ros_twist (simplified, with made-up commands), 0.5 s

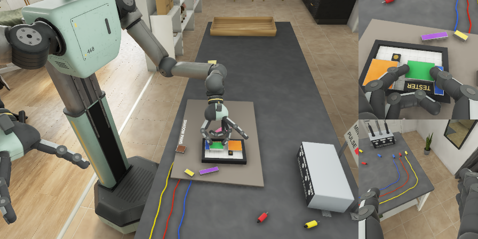R 475 -536 1265, 81 -20 -56, -15 -98 13, 126, tips 0 -75 145, 23 74 147, 0 74 147, -23 74 147. L 651 -44 982, 33 -69 -64, -91 -42 -2, 32, tips 0 28 142, 23 -104 128, 0 -22 147, -23 22 98. Base. Camera 839 -632 1634, -39 65 -66, 89 46 -7

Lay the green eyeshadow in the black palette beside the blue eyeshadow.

right_twist: {linear: {x: 0.000, y: 0.000, z: 0.000}, angular: {x: 0.00, y: 0.00, z: 0.00}}
right_gripper: {position: 0.126}
right_thumb: {thumb_x: 0.000, thumb_y: 0.000, thumb_z: 0.000}
right_index: {index_x: 0.000, index_y: 0.000, index_z: 0.000}
right_middle: {middle_x: 0.000, middle_y: 0.000, middle_z: 0.000}
right_ring: {ring_x: 0.000, ring_y: 0.000, ring_z: 0.000}
left_twist: {linear: {x: -0.003, y: 0.002, z: -0.006}, angular: {x: 0.00, y: 0.00, z: 0.00}}
left_gripper: {position: 0.017}
left_thumb: {thumb_x: 0.000, thumb_y: 0.000, thumb_z: 0.000}
left_index: {index_x: 0.000, index_y: 0.000, index_z: 0.000}
left_middle: {middle_x: 0.000, middle_y: 0.000, middle_z: 0.000}
left_ring: {ring_x: 0.000, ring_y: 0.000, ring_z: 0.000}
cmd_vel: {linear: {x: 0.000, y: 0.000}, angular: {z: 0.000}}
